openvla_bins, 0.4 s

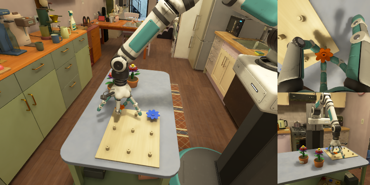R -92 80 758, -6 82 56, 9 -56 82, 39, tips 0 -30 132, 102 -33 137, 16 21 133, -16 21 132, -101 -33 138. Base. Camera 546, 6 -82 -57

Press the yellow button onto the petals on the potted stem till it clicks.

127 130 128 128 132 130 59 128 128 128 129 128 127 128 128 128 127 128 128 126 127 126 128 128 128
